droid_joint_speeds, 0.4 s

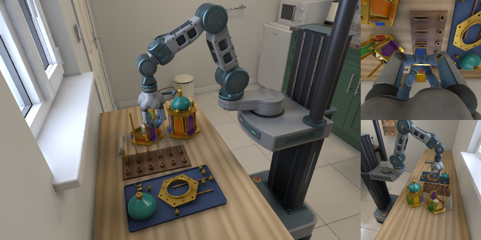R joints 17 -18 13 111 0 55 -41, 572 -45 187, 1 0 -100, 74 67 0, 6, tips 0 -13 156, 12 0 156, 0 12 156, -12 0 156. Torso joints 583. Base. Camera 664 800 730, -20 -82 -54, -96 28 -7

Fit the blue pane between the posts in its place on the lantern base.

[0.12, 0.15, 0.13, -0.73, 0.00, 0.61, -0.30, 1.00, 0.000, 0.000, 0.000, 0.000, 0.000, 0.000, 0.000, 0.000, 0.000, 0.000, 0.000, 0.000, 0.000, 0.000, 0.000, 0.000]
